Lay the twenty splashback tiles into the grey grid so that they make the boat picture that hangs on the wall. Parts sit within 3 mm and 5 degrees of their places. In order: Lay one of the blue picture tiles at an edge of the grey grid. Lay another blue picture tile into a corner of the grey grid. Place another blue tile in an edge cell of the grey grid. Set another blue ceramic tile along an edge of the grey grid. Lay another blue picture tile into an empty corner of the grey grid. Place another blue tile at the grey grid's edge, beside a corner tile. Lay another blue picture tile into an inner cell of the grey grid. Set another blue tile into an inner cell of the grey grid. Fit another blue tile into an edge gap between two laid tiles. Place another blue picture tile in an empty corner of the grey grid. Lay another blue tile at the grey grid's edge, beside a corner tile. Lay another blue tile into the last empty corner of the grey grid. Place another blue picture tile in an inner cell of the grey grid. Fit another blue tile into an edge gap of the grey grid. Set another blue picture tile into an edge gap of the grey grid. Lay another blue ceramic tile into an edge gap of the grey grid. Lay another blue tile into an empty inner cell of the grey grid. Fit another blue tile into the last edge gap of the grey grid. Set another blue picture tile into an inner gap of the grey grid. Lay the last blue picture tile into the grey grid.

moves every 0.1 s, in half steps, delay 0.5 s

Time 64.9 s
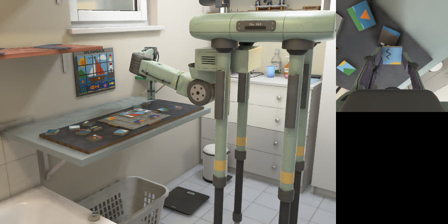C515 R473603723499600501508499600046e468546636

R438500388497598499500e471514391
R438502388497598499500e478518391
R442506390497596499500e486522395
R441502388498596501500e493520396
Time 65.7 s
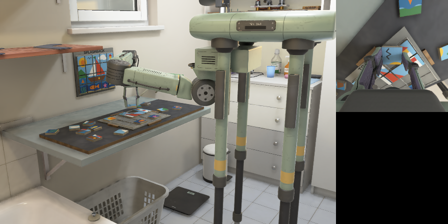C515 R449604677500600501599500512046e449549590

R486510474498524501500
R495508492500510500500
hold
R500500500
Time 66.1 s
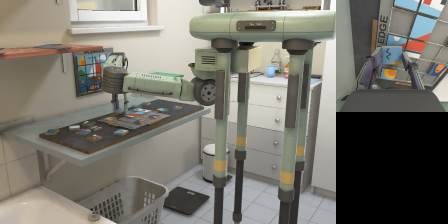C515 R439604658500600501590500457046e448553568

hold
hold
hold
R500508500
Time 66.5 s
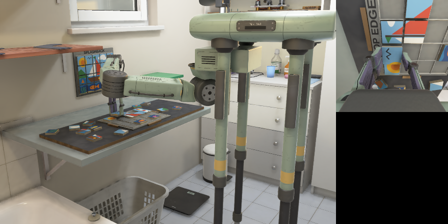C515 R435606651500600500579500438046e449556563

R500516500498500501500
R500518500
R498512501
R498508501
R500506500500500500512
hold
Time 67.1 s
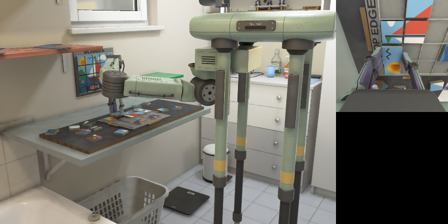C515 R435607651500600500579500438046e449556562

hold
hold
hold
hold
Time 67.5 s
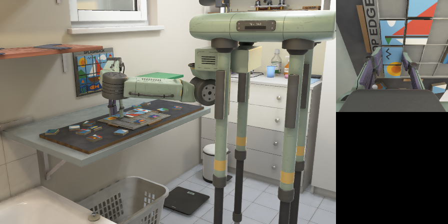C515 R435610651500600500579500438046e449558563

R500498500
R500488500e502488499
R499478498e503480501
R492470488
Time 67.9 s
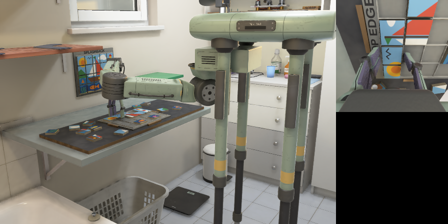C515 R435610651500600499579500438059e449558563

R486472474
R473482451
R463494431500498500500
R454500413e520506431
R451500408e525502427
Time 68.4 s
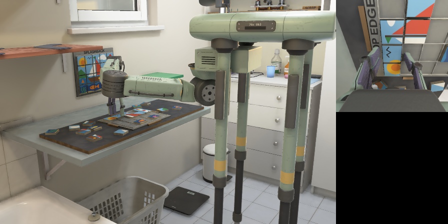C515 R435607651500600499579500438059e449556563

R448500403e527504431
R450502406e527508438
R456506416e524506449
R466512436500498500500e519510462
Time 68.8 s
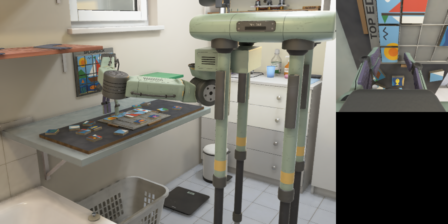C515 R429604640500600500579500439059e451555555

R478518457e513510475
R488516477
R495510492
R498504497
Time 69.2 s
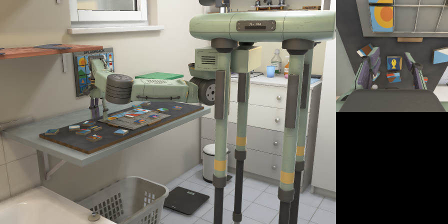C515 R419604620500600500579500439059e457557541

hold
hold
R501512502
R501524502499502498500
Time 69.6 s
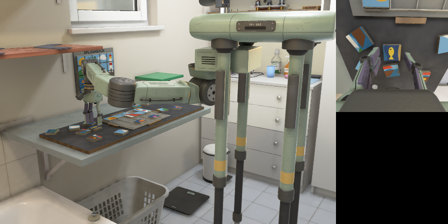C515 R415607612500600500580500440059e460559535

R501524502
R500516500500500500482
hold
hold
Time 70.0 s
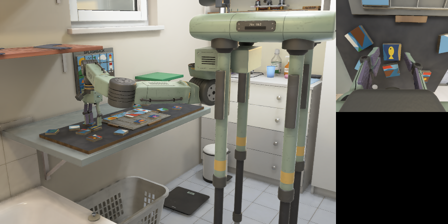C515 R415608612500600500580500440059e460559534

hold
hold
hold
R500498500500500500492
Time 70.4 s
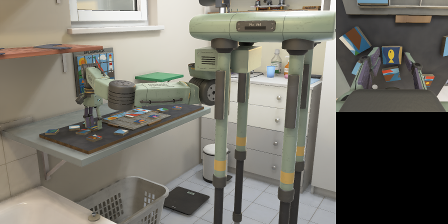C515 R415612612500600500579500439056e459561535

R500486500
R501474502
R511464507
R528464518
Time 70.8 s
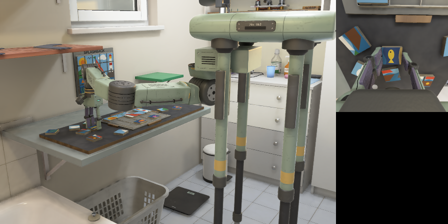C515 R415612612500600500579500439047e460561534

R554470532e498476508
R576482544e496480512
R593492557e492488517
R601498562e487494525
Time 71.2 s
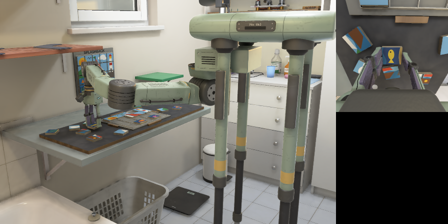C515 R415609612500600500579500439046e460560535

R606500566e484490534
R608500566e481490541
R607500565e478490552
R607500565501502497500e478486559
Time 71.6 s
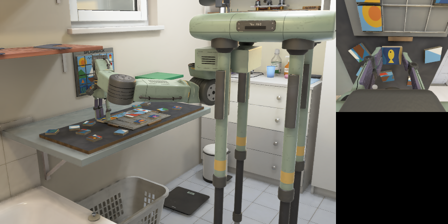C515 R427603620500600500580500439046e459556536

R607500565e477484569
R608500566e478484581
R606500566e480482588
R605502564e485480592
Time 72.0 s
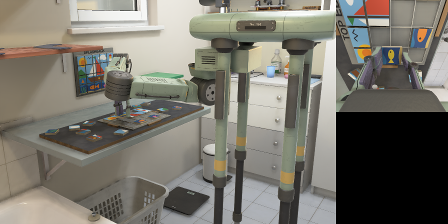C515 R449603633499600500579500439046e456554543

R588506553
R569512542
R546514528
R524510516
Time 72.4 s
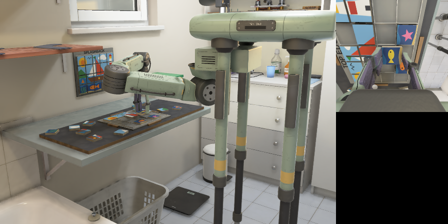C515 R468603645500600500579500439046e451551557

R510506508
hold
hold
hold
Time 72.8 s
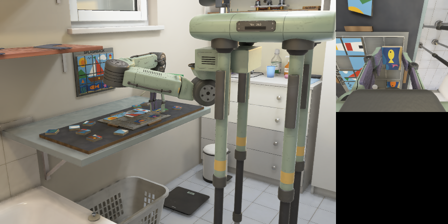C515 R487605656500600499579500439046e449548574

R500508500501502502500
R500516500
R500516500
R500512500
R500508500
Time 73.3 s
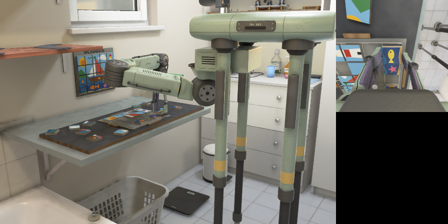C515 R490606658501600500579499439046e449548578

R500506500500500500513
hold
hold
hold
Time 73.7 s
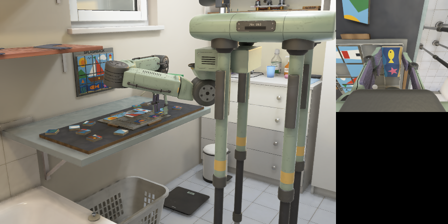C515 R490609658500600500578500438046e448549578

hold
hold
R500498500
R500488500
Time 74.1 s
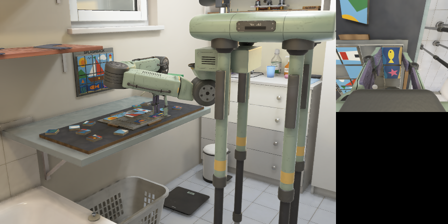C515 R490610658500600500578500438048e448550578

R501478502e504482502
R500470512500502500500
R501468528500506500500
R503480550500510500500
R505494571500516500500
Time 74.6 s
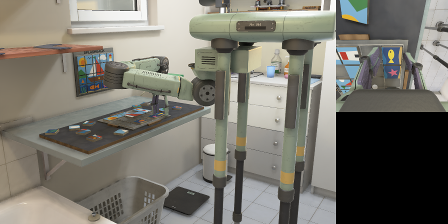C515 R490610658500600500578500438060e448550578

R505500589500520500500e508502587
R506502596500522500500e513502591
R504508585500518500500e515504580
R504518566500514500500
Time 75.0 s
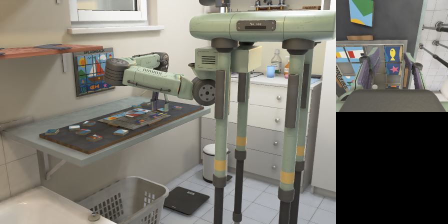C515 R490604661500600500577500437060e449547580

R502520544503510501500
R502518525503506501500
R499510510
R499504503
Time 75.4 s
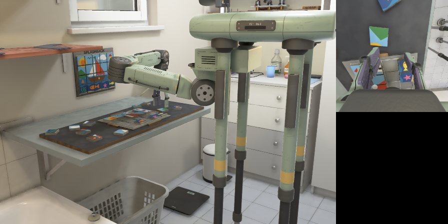C515 R491603675500600500570500429060e450547597

hold
hold
hold
R501512502
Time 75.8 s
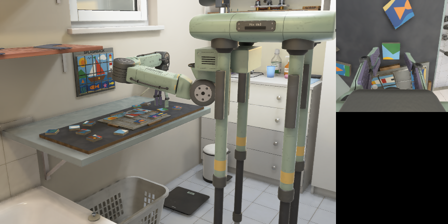C515 R491607688500600500563500422060e452550606

R501524502
R500524500
R500516500500500500481
hold
hold
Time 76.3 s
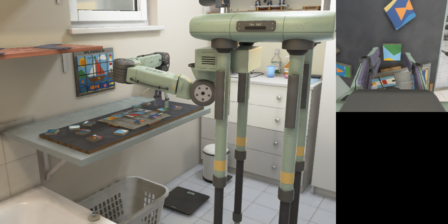C515 R491608688500600500563500422060e452550607

hold
hold
hold
R500498500500500500492
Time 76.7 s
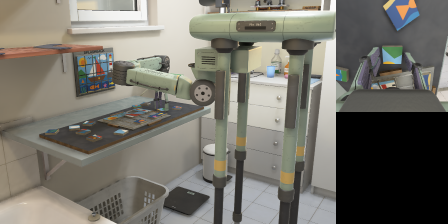C515 R491612688500600500563500422057e452552607

R500486500
R499474498500502500500e502482496
R488464489500508500500
R475464476500516500500
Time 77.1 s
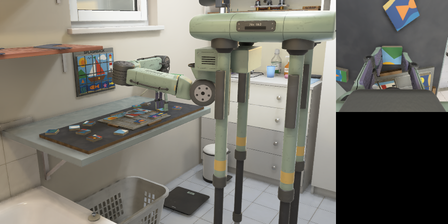C515 R491612688500600500563500422047e452552607

R455472455500530500500
R436484436500544500500e482508424
R421494420500556500500e481514399
R417498413498560501500e486520395
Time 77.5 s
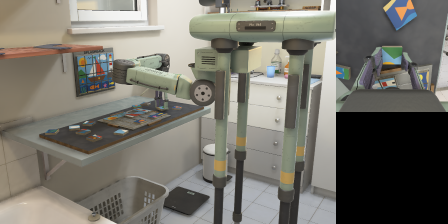C515 R491609688500600500562500422046e452551607

R410500410498564501500e491524389
R409500409497564499500e498528392
R409500409498566501500e506524397
R412500409498564501500e512522403
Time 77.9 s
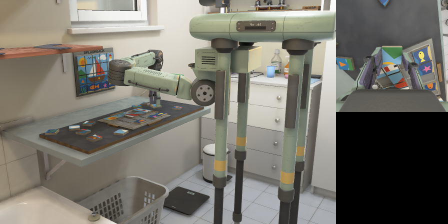C515 R481603678500600501541500409046e449550596

R410500410498564501500e520498404
R414500413500562500500e525486413
R426506424500556500500e523496428
R440512439498544501500
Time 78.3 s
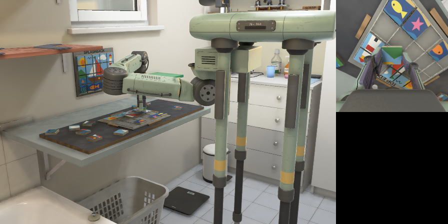C515 R463603659501600500497500400046e448555573

R461514461498530501500
R480512480500516500500
R490508492
hold
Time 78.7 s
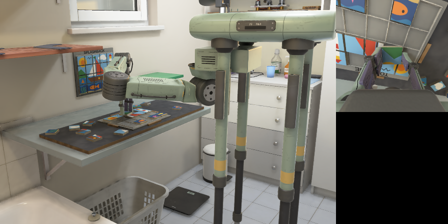C515 R445603640501600500454501411046e451556553

hold
hold
hold
R503508501499502503500
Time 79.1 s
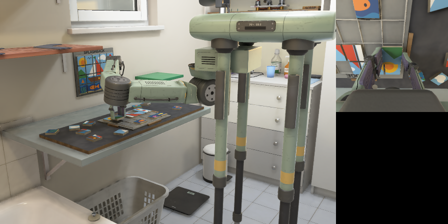C515 R438606633501600500439501421046e454559546

R503514501
R502516499
R500512500
R500508500
R500506500500500500513
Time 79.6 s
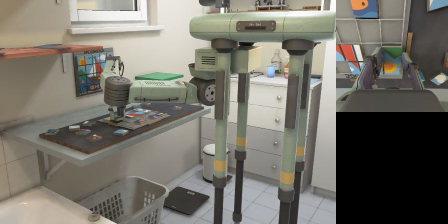C515 R437606633500600500439500421046e454560545

hold
hold
hold
R500498500
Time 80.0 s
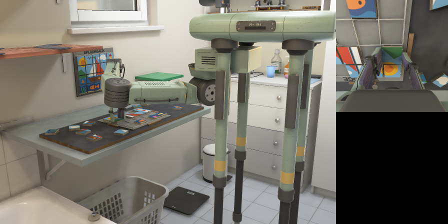C515 R438609633499600500438499422046e454561545

R500488500
R498476501500498500500
R488470496500488500500
R474472488500476500500e504478495
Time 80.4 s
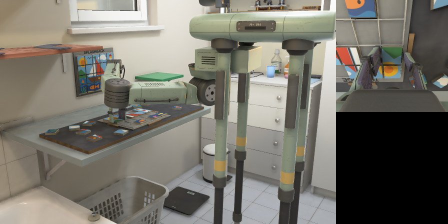C515 R438610633499600500438499422060e454561545

R452482476500456500500e507480489
R432494467500438500500e508488486
R416504461500422500500e505496490
R408502456500414500500e505494492
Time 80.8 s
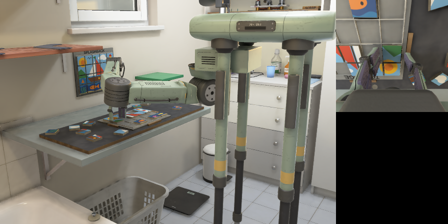C515 R437607633499600500439499421060e454560545

R404500454500408500500e504490495
R404500454501410502500
R401500456501408502500
R404502457500412500500e494496516
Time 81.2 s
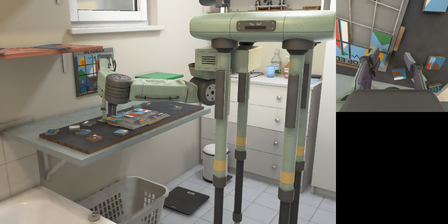C515 R427604628500600500469500405060e455557544

R403500455498410501500e490492525
R403500455498410501500e490490530
R406502456499412503500
R404500457499412503500
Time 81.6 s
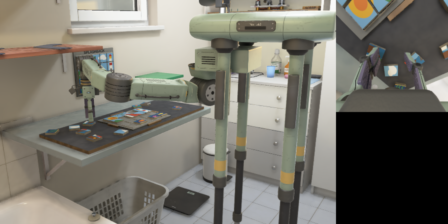C515 R407604618500600500533500406060e456556543

R420506463499424503500
R438514473498442501500
R459518484498462501500
R476518492499478503500
